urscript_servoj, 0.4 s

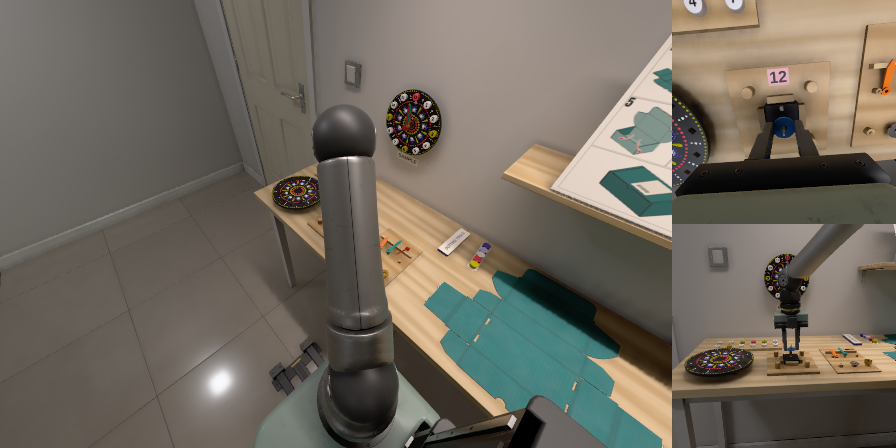R joints 33 36 -5 94 1 51 51, 474 -334 67, -4 -1 -100, -100 -2 4, 30. Torso joints 460. Base. Camera -6 97 673, 53 -46 -72, -66 -76 0
servoj([0.5799, 0.6322, -0.0867, 1.6463, 0.0230, 0.8870, 0.8828])
rq_move(185)
set_torso([0.460])
set_base([0.000, 0.000, 0.0000])

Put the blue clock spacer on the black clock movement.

servoj([0.5820, 0.6197, -0.0848, 1.6721, 0.0271, 0.8413, 0.8812])
rq_move(252)
set_base([0.000, 0.000, -0.0001])
